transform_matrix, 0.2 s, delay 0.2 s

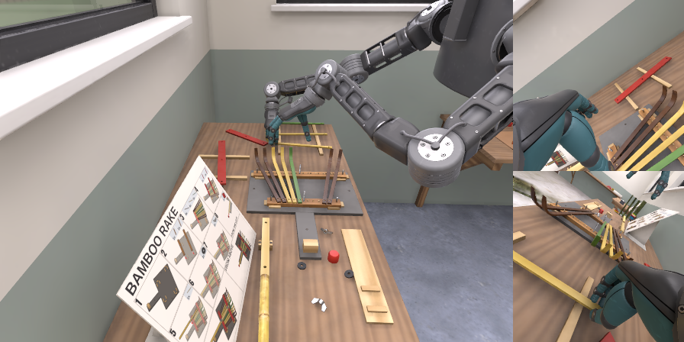R 586 -305 21, 0 -1 -100, 4 100 -1, 8, tips 15 35 124, 24 59 125, 6 59 125, -10 41 58. L 548 60 220, 0 0 -100, -100 0 0, 96, tips 15 12 123, 21 -106 124, 4 -106 125, -13 -107 122. Base. Camera 623 936 650, 3 -84 -54, -100 -3 0
right matrix: -0.999 0.042 -0.004 0.586 0.042 0.999 -0.008 -0.305 0.004 -0.008 -1.000 0.021; gripper: 0.008; thumb: 0.015 0.035 0.124; index: 0.024 0.059 0.125; middle: 0.006 0.059 0.125; ring: -0.010 0.041 0.058
left matrix: 0.000 -1.000 0.000 0.548 -1.000 0.000 0.000 0.060 0.000 0.000 -1.000 0.220; gripper: 0.096; thumb: 0.015 0.012 0.123; index: 0.021 -0.106 0.124; middle: 0.004 -0.106 0.125; ring: -0.013 -0.107 0.122
base: 0.000 0.000 0.000

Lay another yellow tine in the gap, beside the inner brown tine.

right matrix: -0.991 0.134 -0.007 0.576 0.134 0.991 -0.002 -0.297 0.007 -0.003 -1.000 0.089; gripper: 0.000; thumb: 0.016 0.049 0.119; index: 0.023 0.051 0.123; middle: 0.005 0.051 0.122; ring: -0.010 0.042 0.056
